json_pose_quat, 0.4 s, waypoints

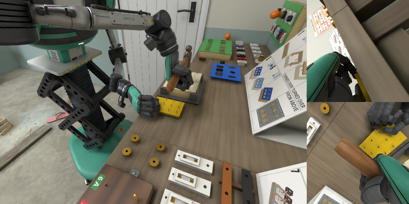R 615 -75 928, 92 3 -39, -39 -5 -92, 0, tips 15 64 95, 21 42 64, 5 41 62, -10 37 61, -17 29 59. L 507 -99 828, 93 34 -13, -34 94 1, 2, tips 18 -34 106, 18 -60 108, 7 -43 75, -10 -40 66, -22 -39 59. Base. Camera 645 -493 1185, -31 72 -62, 92 38 -2
{"right": {"position": [0.615, -0.075, 0.928], "rotation": [0.388, -0.609, 0.569, -0.393], "gripper": 0.000, "thumb": [0.015, 0.064, 0.095], "index": [0.021, 0.042, 0.064], "middle": [0.005, 0.041, 0.062], "ring": [-0.010, 0.037, 0.061], "little": [-0.017, 0.029, 0.059]}, "left": {"position": [0.507, -0.099, 0.828], "rotation": [0.648, -0.129, 0.741, 0.118], "gripper": 0.002, "thumb": [0.018, -0.034, 0.106], "index": [0.018, -0.060, 0.108], "middle": [0.007, -0.043, 0.075], "ring": [-0.010, -0.040, 0.066], "little": [-0.022, -0.039, 0.059]}, "base": [0.000, 0.000, 0.000]}

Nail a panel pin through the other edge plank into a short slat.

{"right": {"position": [0.614, -0.075, 0.929], "rotation": [0.392, -0.607, 0.576, -0.383], "thumb": [0.021, 0.081, 0.069], "index": [0.021, 0.041, 0.063], "middle": [0.006, 0.037, 0.063], "ring": [-0.009, 0.038, 0.053], "little": [-0.015, 0.030, 0.059]}, "left": {"position": [0.512, -0.099, 0.827], "little": [-0.021, -0.039, 0.059]}}
